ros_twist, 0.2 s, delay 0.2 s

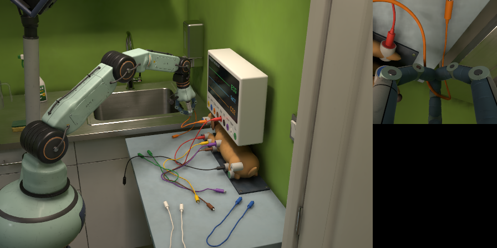R 578 391 111, 18 9 -98, -1 100 9, 0, tips 0 -7 133, 7 4 134, -5 3 134. Camera 130 -1302 887, 23 88 -43, 97 -25 -1

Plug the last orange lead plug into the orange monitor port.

twist: {linear: {x: 0.000, y: 0.000, z: 0.000}, angular: {x: 0.00, y: 0.00, z: 0.00}}
gripper: {position: 0.000}
thumb: {thumb_x: 0.000, thumb_y: 0.000, thumb_z: 0.000}
index: {index_x: 0.000, index_y: 0.000, index_z: 0.000}
middle: {middle_x: 0.000, middle_y: 0.000, middle_z: 0.000}
